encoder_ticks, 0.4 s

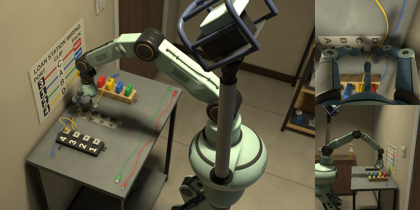R joints 2 48 74 6 51 25, 597 2 58, -1 8 -100, 86 -51 -4, 36, tips 0 -26 133, 22 13 133, -22 13 133. Torso joints 290. Base. Camera -127 1180 1435, 22 -67 -70, -93 -36 5
2066,2597,2894,2115,2629,2338,36,0,-26,133,22,13,133,-22,13,133,290,0,0,2048

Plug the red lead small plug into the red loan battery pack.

2025,2491,3013,2110,2615,2380,36,0,-26,133,23,13,132,-22,13,133,290,0,0,2048
